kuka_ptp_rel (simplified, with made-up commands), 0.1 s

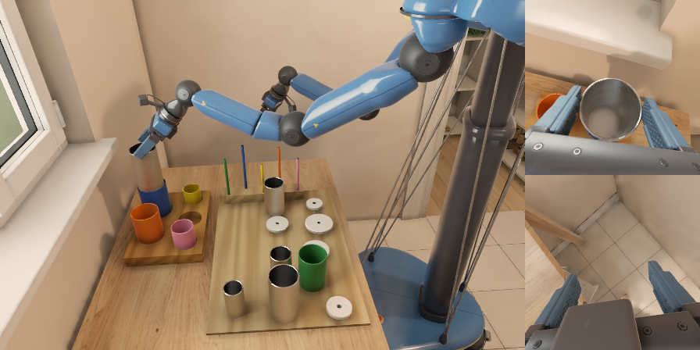R joints 0 21 93 0 -85 8, 660 -215 884, 49 0 -87, -12 -99 -6, 94. L joints 5 49 63 -18 -68 -157, 829 350 1033, 65 35 -68, 47 -88 0, 81. Torso joints 644. Base. Camera 95 1162 1587, 33 -77 -55, -93 -36 -5

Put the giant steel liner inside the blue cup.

L: PTP_REL {A1 -0.01, A2 -0.78, A3 -1.04, A4 -0.26, A5 1.73, A6 0.63}
L: GRIP(71.2)
